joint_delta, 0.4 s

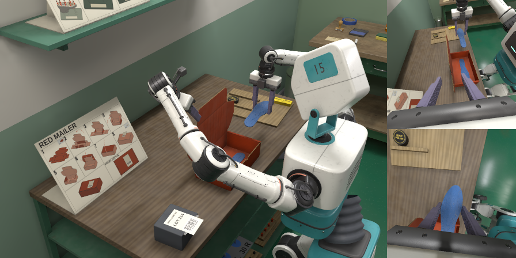R joints 134 54 -108 102 -62 102 -43, 409 -281 172, 1 0 -100, -100 0 -1, 61. L joints 129 37 -101 61 146 -94 127, 507 150 325, 2 -64 -77, -100 -3 0, 62. Torso joints 198. Base. Camera -224 1209 1106, 47 -69 -55, -83 -56 0

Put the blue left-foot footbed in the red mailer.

R479366517496547429600499 B500500500
